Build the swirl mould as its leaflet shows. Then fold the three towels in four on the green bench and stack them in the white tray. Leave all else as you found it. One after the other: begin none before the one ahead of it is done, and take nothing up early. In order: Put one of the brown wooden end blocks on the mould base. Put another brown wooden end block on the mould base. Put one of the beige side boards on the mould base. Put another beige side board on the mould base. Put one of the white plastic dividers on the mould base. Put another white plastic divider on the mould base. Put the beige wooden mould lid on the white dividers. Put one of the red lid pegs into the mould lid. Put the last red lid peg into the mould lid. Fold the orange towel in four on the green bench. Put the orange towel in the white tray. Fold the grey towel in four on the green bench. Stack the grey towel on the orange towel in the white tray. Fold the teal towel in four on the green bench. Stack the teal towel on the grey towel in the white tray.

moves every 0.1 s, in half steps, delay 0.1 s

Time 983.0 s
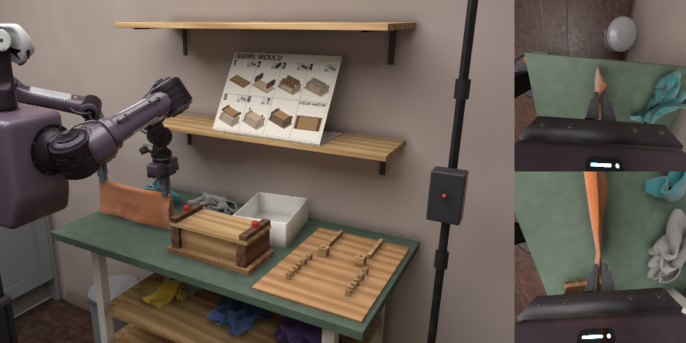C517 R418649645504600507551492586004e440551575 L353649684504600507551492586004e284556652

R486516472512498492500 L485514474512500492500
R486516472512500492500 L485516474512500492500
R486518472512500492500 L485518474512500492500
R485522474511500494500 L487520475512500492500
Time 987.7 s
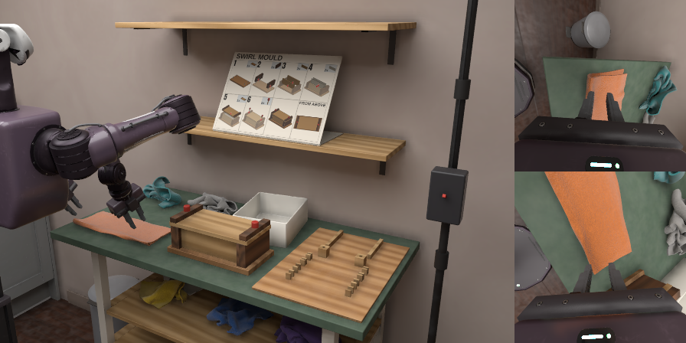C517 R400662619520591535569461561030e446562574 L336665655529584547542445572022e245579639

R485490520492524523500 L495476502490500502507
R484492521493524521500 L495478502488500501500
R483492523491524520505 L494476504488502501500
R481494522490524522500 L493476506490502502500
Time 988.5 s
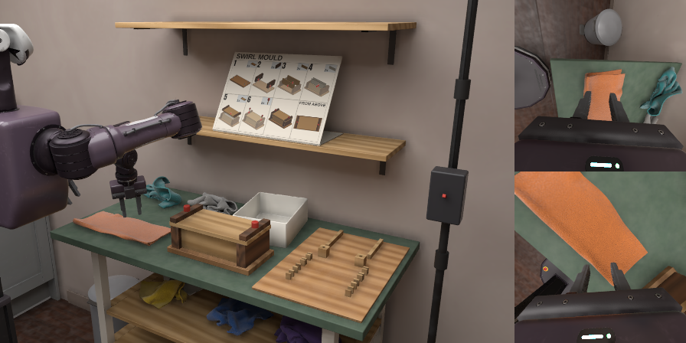C517 R392659629500598519594494534038e447566574 L334656658527591532546458579033e242575636

R483500519494532504500 L489480510490502502500
R482500521493532501500 L489480515490500502500
R484502521494532499504e466498533 L491480516490500502503
R481504522493532501500e461492533 L491482516490502502500
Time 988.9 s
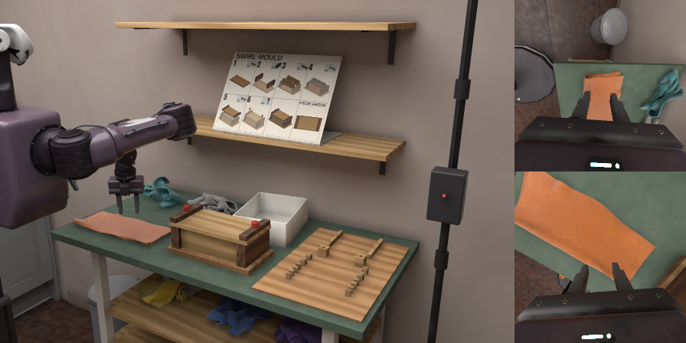C517 R388659635498599513600501508043e442569579 L331651661527594523547466582036e241574635

R481504522493532501503e460492532 L491482516490502502500
R481504522494532499500e458496532 L490482518490502502500
R479506523494534499500e453498532 L490484518490502502504e504488506
R479508523493534501500e451498531 L489486519491502500500
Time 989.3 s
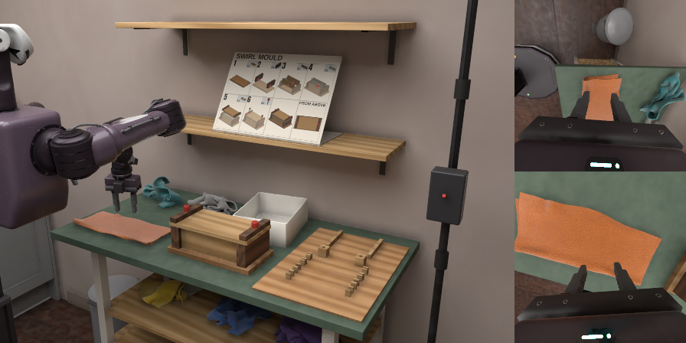C517 R384660641500600507598501482050e433567586 L329647666525596515549474583039e241573635

R479508523495532502504e453496527 L489486519493500501500
R480508522496528500500e456506525 L491488516493500501500
R483508519496524500500e463512521 L494488513493502501500
R485508513497518501500 L496492509
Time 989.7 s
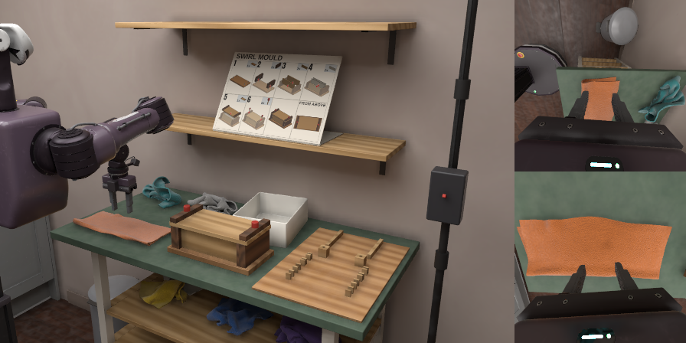C517 R379662647501600502591500458054e424567592 L326645670525596509549480585043e241571635

R490504507497512501500 L499494508497500501500
R496500500500506500500 L499496502
hold
R502498496500500500500
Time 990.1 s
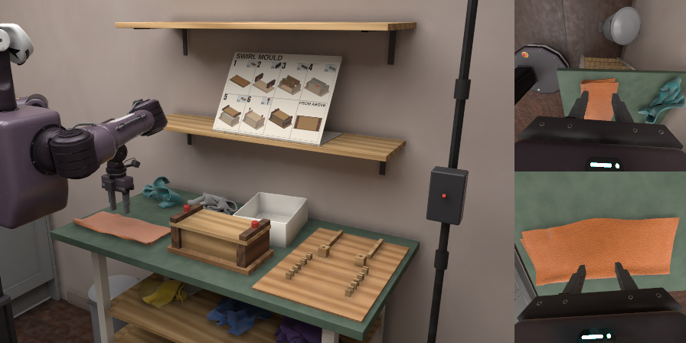C517 R376664649500600500586500449054e419569594 L325644673524597505550483585043e243570636

hold
hold
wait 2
L502498496
hold
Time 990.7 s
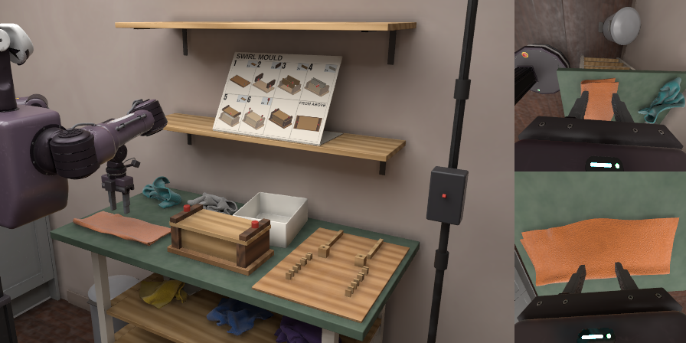C517 R377664649500600500586500449054e419569594 L325644673524597506550482585043e243570636

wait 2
R501508498
R501518498
R501526498
R502532501
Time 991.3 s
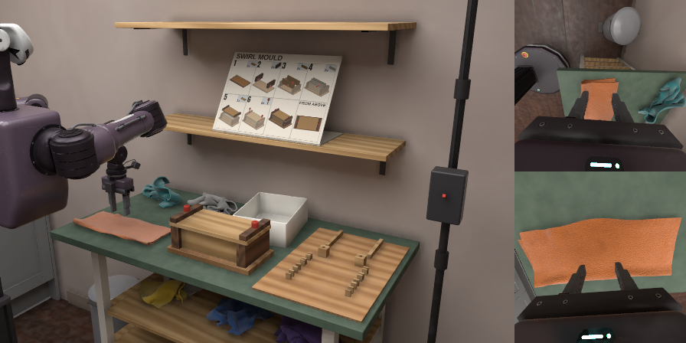C517 R377666649500600500586500449054e419570595 L325644672524597506550482585043e243570636

R502534501
R502534501
R502530501502500501500
R501526498
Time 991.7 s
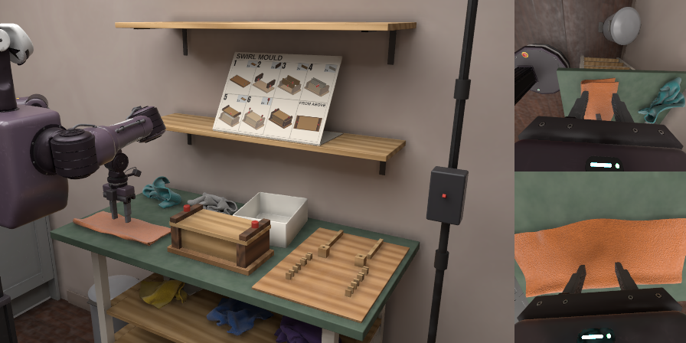C517 R377674650500600500586500449054e417574595 L325644673524597506550482585043e243570636

R503518499
R501512498
hold
hold
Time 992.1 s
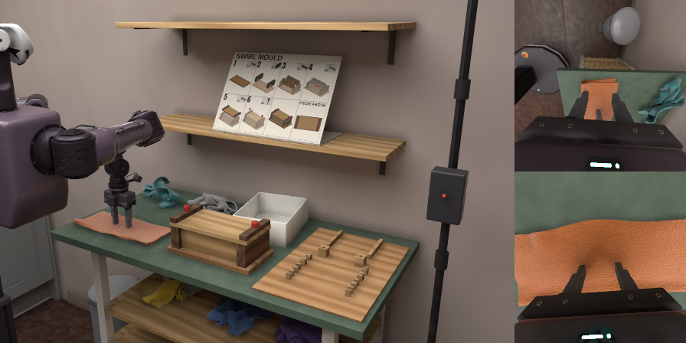C517 R377678651500600500586500449054e417577596 L325644673524597506550482585043e243570636

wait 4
R502498496
hold
hold
hold
R501502498
R501504498
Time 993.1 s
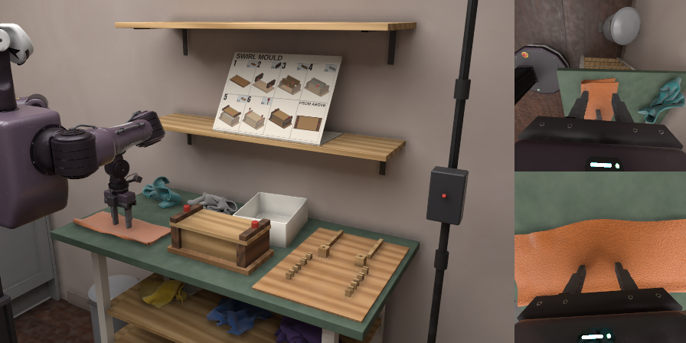C517 R377679650500600500586500449054e417577596 L325644673524597506550482585043e243570636

R502506496
R502506496
hold
R502504496
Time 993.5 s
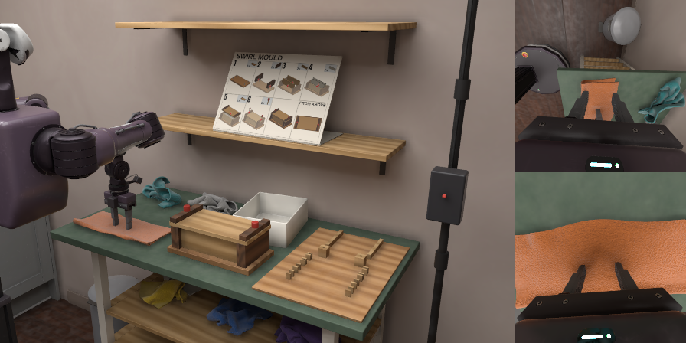C517 R377680651500600500586500449054e417578596 L325644672524597506550482585043e243570636

hold
R502506496500500500496
hold
hold
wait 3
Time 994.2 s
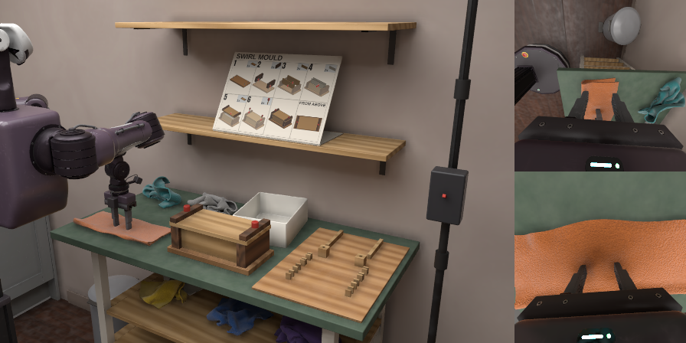C517 R377680651500600500586500449051e417578596 L325644672524597506550482585043e243570636

R502506496500500500495
hold
R502504496500500500494
hold
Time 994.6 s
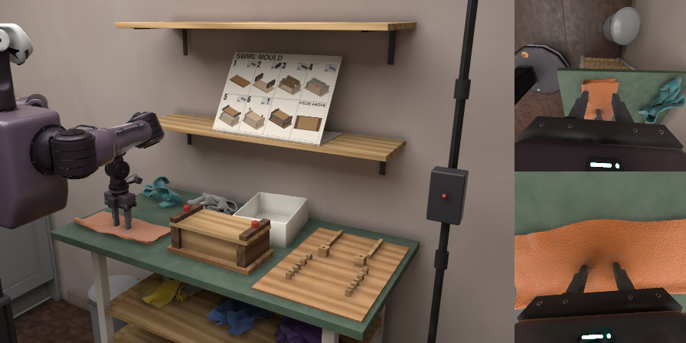C517 R377680651500600500586500449042e416578596 L325644672524597506550482585043e243570636

R502506496500500500495
hold
R502506496500500500495
hold
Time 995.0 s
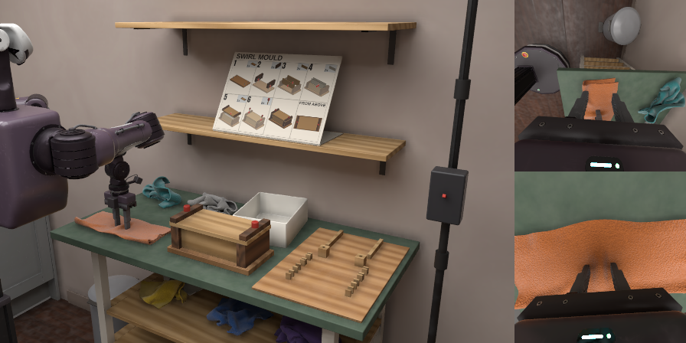C517 R377680651500600500586500449034e416578596 L325644672524597506550482585043e243570636

R502504496500500500494
hold
R500506496500500500494
hold
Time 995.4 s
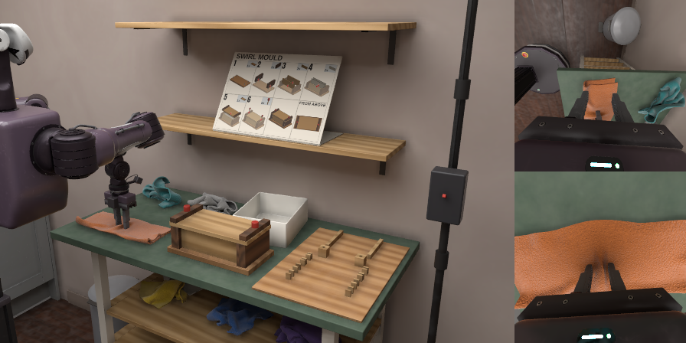C517 R377680651500600500586500449023e416578596 L325644672524597506550482585043e243570636

R500504496500498500495
hold
R500504496500500500495
hold
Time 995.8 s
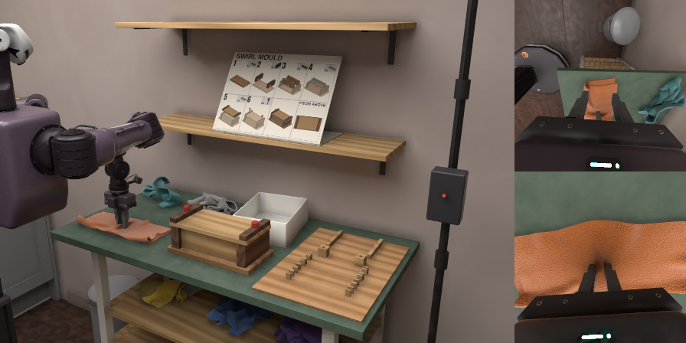C517 R377680651500600501586500449015e416578596 L325644672524597506550482585043e243570636

R501506494500500500495
hold
R502506495499500502495
hold
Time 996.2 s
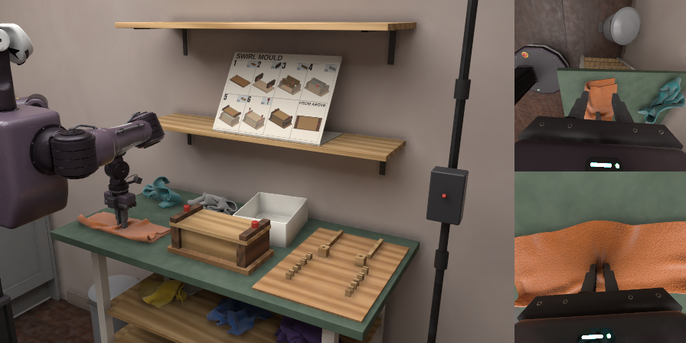C517 R377680651500600501586500449013e417578596 L325644672524597506550482585043e243570636

R502506495498500499495
R502506495498500499495
hold
hold
hold
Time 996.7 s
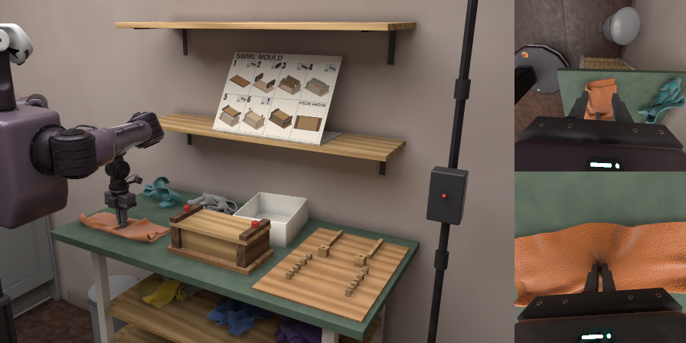C517 R377680651500600500586500449006e416578596 L325644672524597506550482585043e243570636

hold
hold
hold
hold
hold
hold
hold
hold
hold
hold
hold
hold
hold
hold
hold
hold
hold
hold
hold
hold
hold
hold
R501506494
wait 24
R501508494500500500503
hold
R501506494500498500509
hold
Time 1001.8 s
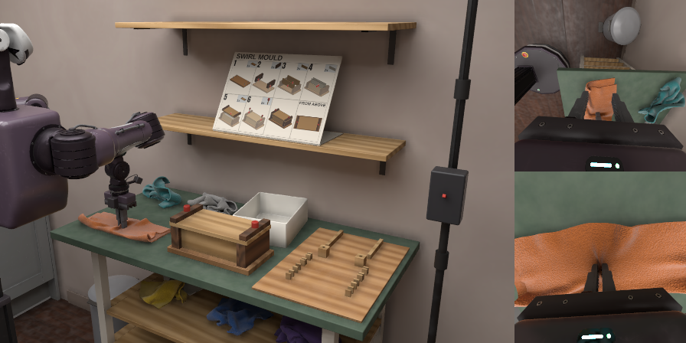C517 R377680651500600501586501449006e417578596 L325644672524597506550482585043e243570636

R502504495498500499500
hold
R502504495500500500507
hold
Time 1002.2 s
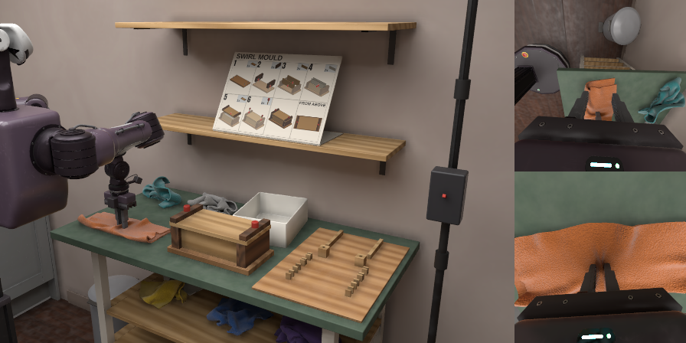C517 R377680651500600500586500449015e416578596 L325644672524597506550482585043e243570636

hold
hold
R500506496498500499506
hold
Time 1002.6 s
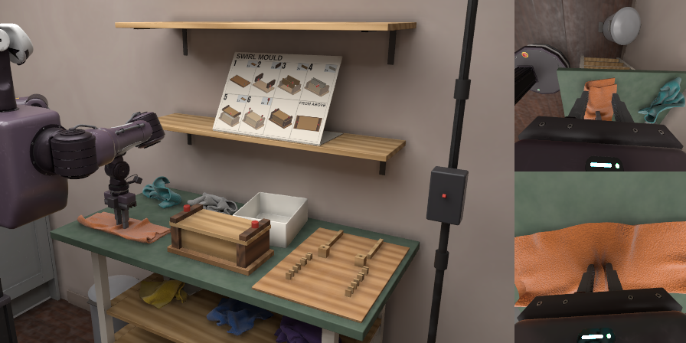C517 R377680651500600501586500449021e417578596 L325644672524597506550482585043e243570636

hold
hold
R502504496499500502507
hold
